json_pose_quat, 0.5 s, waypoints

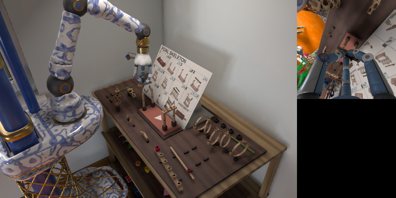R 443 -85 210, -16 -10 -98, 98 -14 -14, 10, tips 0 -12 146, 12 5 147, -13 6 148. Base. Camera -167 -955 833, 48 66 -57, 78 -62 -6
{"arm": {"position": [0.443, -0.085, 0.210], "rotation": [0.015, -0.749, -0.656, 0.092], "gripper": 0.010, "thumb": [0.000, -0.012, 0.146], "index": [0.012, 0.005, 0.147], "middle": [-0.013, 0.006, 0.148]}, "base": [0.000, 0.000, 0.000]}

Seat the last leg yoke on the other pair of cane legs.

{"arm": {"position": [0.448, -0.098, 0.193], "rotation": [0.011, -0.752, -0.653, 0.089], "gripper": 0.000, "thumb": [0.000, -0.011, 0.145], "index": [0.006, 0.003, 0.144], "middle": [-0.006, 0.004, 0.145]}}
